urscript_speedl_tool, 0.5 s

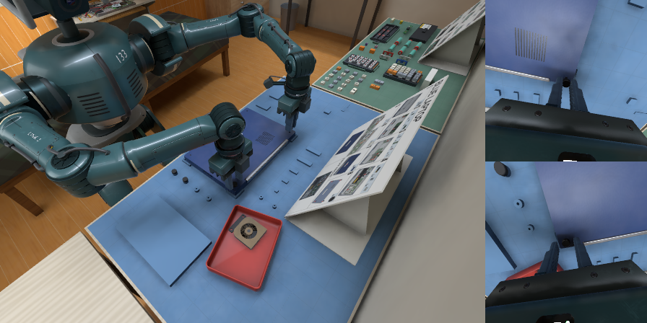R -42 546 402, 1 100 0, 64 -1 77, 30. L 137 539 611, 0 100 0, 64 0 77, 15. Base. Camera 594, -3 76 65, 100 3 0

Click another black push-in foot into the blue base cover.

speedl(in_tool([0.000, 0.000, -0.008, 0.00, 0.00, 0.00]), a=5) # right
rq_move(186) # right
speedl(in_tool([0.000, 0.000, -0.009, 0.00, 0.00, 0.00]), a=5) # left
rq_move(255) # left
set_base([0.000, 0.000, 0.000])
